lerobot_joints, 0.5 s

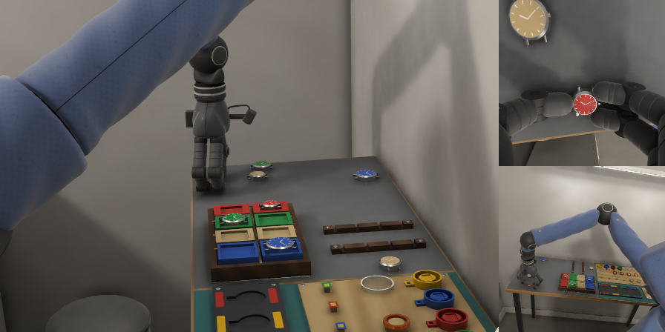R joints 120 0 -116 92 -63 28 -40, 730 179 1, 0 0 -100, -74 -67 0, 19, tips 0 -21 157, 15 21 159, -15 20 159. Torso joints 415. Base. Camera -156 -1076 550, 58 75 -32, 78 -62 -5
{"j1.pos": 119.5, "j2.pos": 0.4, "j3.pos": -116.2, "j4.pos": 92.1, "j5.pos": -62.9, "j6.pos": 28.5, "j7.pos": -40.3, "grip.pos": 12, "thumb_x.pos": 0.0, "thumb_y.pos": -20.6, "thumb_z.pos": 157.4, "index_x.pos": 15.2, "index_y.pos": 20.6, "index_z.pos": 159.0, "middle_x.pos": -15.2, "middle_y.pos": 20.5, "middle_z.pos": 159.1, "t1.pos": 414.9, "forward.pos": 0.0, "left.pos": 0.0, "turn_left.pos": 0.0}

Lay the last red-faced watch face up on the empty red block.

{"j1.pos": 122.2, "j2.pos": 1.9, "j3.pos": -115.0, "j4.pos": 93.2, "j5.pos": -64.3, "j6.pos": 30.8, "j7.pos": -41.8, "grip.pos": 2, "thumb_x.pos": 0.0, "thumb_y.pos": -18.3, "thumb_z.pos": 156.9, "index_x.pos": 15.2, "index_y.pos": 16.4, "index_z.pos": 158.2, "middle_x.pos": -15.2, "middle_y.pos": 18.1, "middle_z.pos": 158.6, "t1.pos": 415.0, "forward.pos": 0.0, "left.pos": 0.1, "turn_left.pos": 0.0}
